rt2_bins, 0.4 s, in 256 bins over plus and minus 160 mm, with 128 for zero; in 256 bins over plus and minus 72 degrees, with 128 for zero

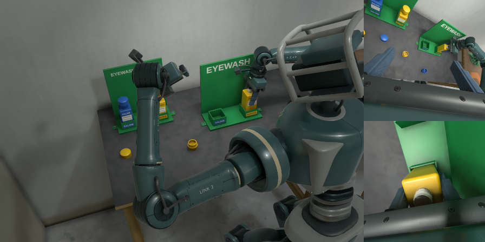R 472 -122 92, 5 20 -98, 97 -24 0, 51. L 332 325 438, 58 -50 -64, -28 -86 42, 110. Base. Camera -393 670 997, 66 -35 -66, -51 -86 -6

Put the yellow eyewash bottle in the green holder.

0 128 128 120 128 128 128 152 128 128 128 128 128 128 0 128 128 128
